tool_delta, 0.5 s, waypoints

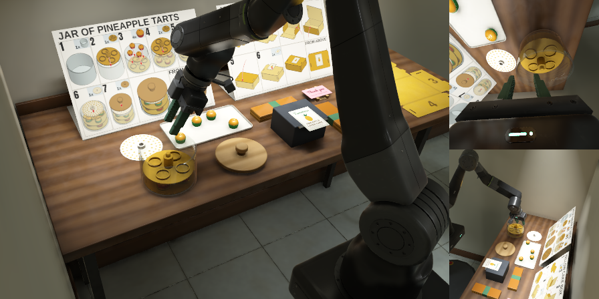R -103 601 841, -43 90 -7, 35 9 -93, 40. Base. Camera 739, 3 63 78, 100 -4 0

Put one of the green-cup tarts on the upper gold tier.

R538437508481522437500 B500500500
